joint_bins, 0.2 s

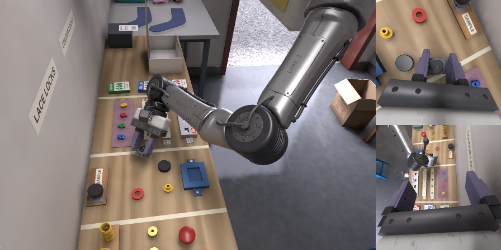R joints 80 34 -76 90 -59 58 -50, 568 -34 409, -6 82 -57, 100 9 1, 94. L joints 42 36 -79 99 10 -100 -61, 490 253 62, 41 57 -71, 81 -59 0, 32. Torso joints 429. Camera 478 745 638, -16 -69 -70, -98 17 6

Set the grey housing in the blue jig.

128 128 128 127 128 129 128 255 129 143 120 150 121 138 117 73 128
